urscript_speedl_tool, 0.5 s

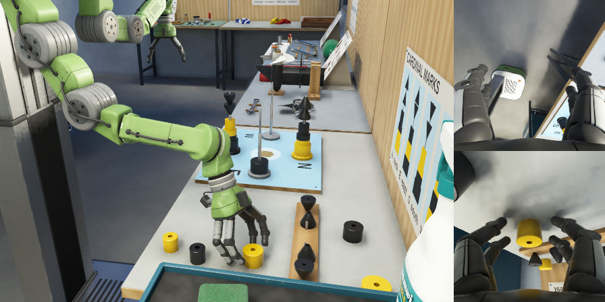R 38 570 758, 32 91 -27, 65 0 76, 68, tips 18 -43 147, 18 42 146, -18 42 146, -18 -42 146. L -263 341 1788, 0 100 0, 100 0 6, 126, tips 18 74 147, 18 -74 147, -18 -74 147, -18 74 147. Base. Camera 598, -1 40 92, 100 1 0

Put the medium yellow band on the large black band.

speedl(in_tool([0.002, 0.000, 0.003, 0.00, 0.00, 0.00]), a=5) # right
rq_move(143) # right
set_thumb([0.000, 0.012, 0.000]) # right
set_index([0.000, -0.015, 0.000]) # right
set_middle([0.000, -0.015, 0.000]) # right
set_ring([0.000, 0.016, 0.000]) # right
speedl(in_tool([0.000, 0.000, 0.000, 0.00, 0.00, 0.00]), a=5) # left
rq_move(0) # left
set_thumb([0.000, 0.000, 0.000]) # left
set_index([0.000, 0.000, 0.000]) # left
set_middle([0.000, 0.000, 0.000]) # left
set_ring([0.000, 0.000, 0.000]) # left
set_base([0.000, 0.000, 0.000])
